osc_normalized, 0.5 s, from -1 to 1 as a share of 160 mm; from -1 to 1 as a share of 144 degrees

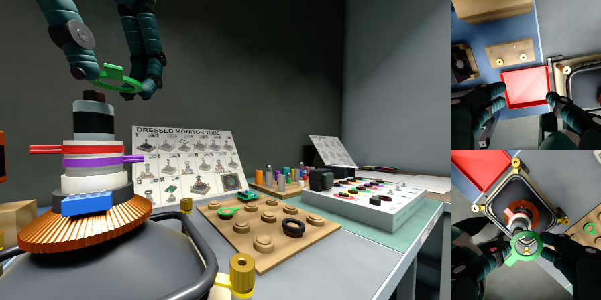R 347 79 265, 0 -1 -100, 96 -30 0, 37, tips 0 -28 145, 12 26 146, -12 26 147. L 345 333 228, 0 0 -100, 17 -99 0, 53, tips 0 36 145, 12 -34 146, -12 -35 147. Base. Head -7 2. Camera 183 -11 197, 99 -12 -4, -12 -99 0

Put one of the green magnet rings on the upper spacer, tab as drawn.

[-0.046, 0.088, -0.025, 0.000, 0.000, -0.006, 0.65, 0.000, 0.000, 0.000, 0.000, 0.000, 0.000, 0.000, 0.000, 0.000, 0.000, 0.000, 0.000, 0.000, 0.000, 0.000, 0.15, 0.000, 0.000, 0.000, 0.000, 0.000, 0.000, 0.000, 0.000, 0.000, 0.000, 0.000, 0.000, 0.000, 0.000]
